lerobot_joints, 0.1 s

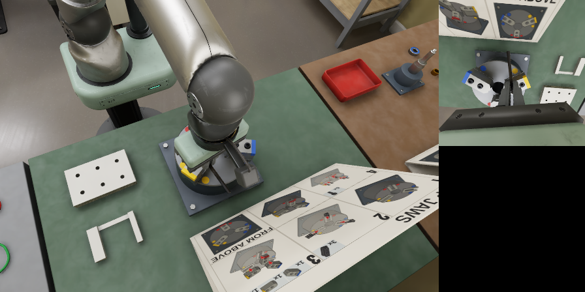R joints -23 19 -13 94 5 70 -1, 526 108 152, -4 0 -100, 16 -99 0, 5. Torso joints 430. Base. Camera 692 3 618, -36 27 -89, 45 89 9
{"j1.pos": -23.0, "j2.pos": 19.3, "j3.pos": -13.5, "j4.pos": 93.6, "j5.pos": 4.8, "j6.pos": 69.8, "j7.pos": -0.9, "grip.pos": 5, "t1.pos": 430.1, "forward.pos": 0.0, "left.pos": 0.0, "turn_left.pos": 0.0}

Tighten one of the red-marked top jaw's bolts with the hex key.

{"j1.pos": -22.9, "j2.pos": 19.3, "j3.pos": -13.4, "j4.pos": 93.6, "j5.pos": 4.8, "j6.pos": 69.8, "j7.pos": -1.1, "grip.pos": 0, "t1.pos": 430.0, "forward.pos": 0.0, "left.pos": 0.1, "turn_left.pos": 0.0}
